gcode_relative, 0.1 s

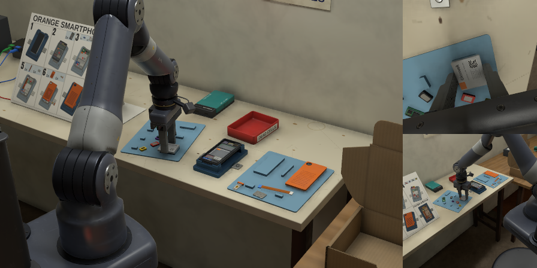R 478 232 26, 0 0 -100, -90 -43 0, 42. Camera -561 -1029 963, 59 64 -49, 72 -69 -4

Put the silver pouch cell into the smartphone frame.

G91 G1 X0.4 Y0.0 Z4.6 A0.0 B0.0 C0.0 S40.5
